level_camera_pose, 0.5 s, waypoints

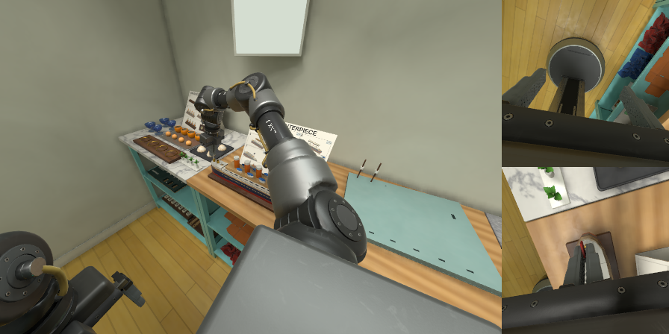R -192 429 724, -15 98 13, 63 0 78, 5. L -228 363 51, 0 100 0, 45 0 89, 110. Base. Head -63 35. Camera 552, 0 58 81, 100 0 0
R452607431485598513563500578005 L443591263500600500545500589110 B500500500 E500500

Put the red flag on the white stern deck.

R452608431485598513563500578018
